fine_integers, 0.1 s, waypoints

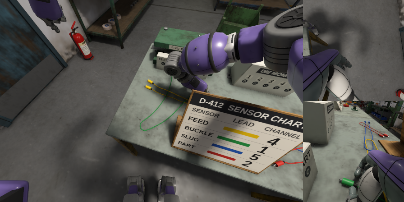R 503 -226 13, 32 -26 -91, -62 -78 0, 16, tips 17 25 106, 17 69 108, 6 44 74, -10 40 66. L 593 314 319, 80 31 -51, 57 -13 81, 72, tips 15 12 123, 15 -106 124, 6 -43 74, -10 -40 66. Base. Head 0 59. Camera 150 0 488, 51 0 -86, 0 -100 0
50262,-22610,1266,27746,-9737,6035,1574,1685,2541,10618,1715,6861,10780,624,4369,7431,-1007,4011,6584,59300,31427,31923,16745,17457,12504,7178,1517,1226,12300,1546,-10557,12377,611,-4348,7409,-967,-4049,6601,0,0,0,14,10312

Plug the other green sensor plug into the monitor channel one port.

50543,-22803,546,27749,-9563,6237,1565,1746,2506,10594,1663,6796,10710,622,4369,7422,-1006,4032,6513,59285,31379,31937,16799,17373,12442,7093,1510,1202,12308,1570,-10568,12421,610,-4348,7401,-987,-4034,6692,-25,34,-3,15,10307
